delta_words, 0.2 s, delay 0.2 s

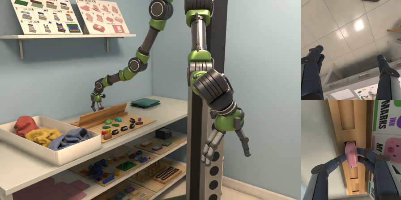R -407 565 1993, 3 100 -3, 79 -4 -61, 20, tips 0 -17 143, 12 20 145, -12 20 146. L 230 363 775, 0 100 0, 94 0 34, 126, tips 0 75 145, 12 -74 147, -12 -74 147. Base. Camera 632, 0 23 97, 100 1 0

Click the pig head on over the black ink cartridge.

R right 4 down 8 near 2 tipright 1 close 15t500514495i500486496m500486496 L left 2 up 2 away 2 tipaway 0 B500500500
